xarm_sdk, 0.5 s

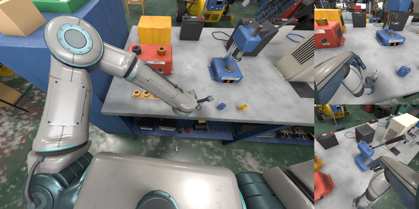R 577 -245 1296, 15 48 -87, 50 -79 -35, 93, tips 15 -10 122, 21 103 119, 4 105 123, -13 105 119, -28 101 98. L 439 -179 938, 4 -61 -79, -98 -18 8, 9, tips 17 -28 104, 17 -68 105, 6 -36 86, -8 -32 78, -18 -32 70. Camera 117 8 1429, 50 6 -86, 11 -99 0
right.set_servo_cartesian([576.5, -244.5, 1295.7, -157.9, -21.0, 24.0])
right.set_gripper_position(850)
right.move_thumb(14.8, -9.7, 122.0)
right.move_index(21.3, 103.4, 119.1)
right.move_middle(3.9, 105.1, 122.9)
right.move_ring(-12.6, 105.4, 119.5)
right.move_little(-28.4, 101.5, 98.4)
left.set_servo_cartesian([439.1, -179.1, 938.4, 173.9, -37.0, -76.1])
left.set_gripper_position(85)
left.move_thumb(17.4, -27.6, 103.9)
left.move_index(17.5, -67.9, 105.1)
left.move_middle(6.1, -35.8, 86.3)
left.move_ring(-8.3, -31.5, 78.0)
left.move_little(-17.8, -32.1, 69.9)

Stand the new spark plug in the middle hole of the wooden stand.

right.set_servo_cartesian([576.4, -244.3, 1295.8, -157.9, -21.0, 24.1])
left.set_servo_cartesian([443.8, -209.5, 918.6, 174.0, -37.1, -76.0])
left.set_gripper_position(62)
left.move_thumb(17.3, -28.4, 103.8)
left.move_index(17.3, -67.0, 104.8)
left.move_middle(6.1, -36.4, 85.8)
left.move_ring(-8.3, -31.3, 77.3)
left.move_little(-17.5, -32.0, 70.8)
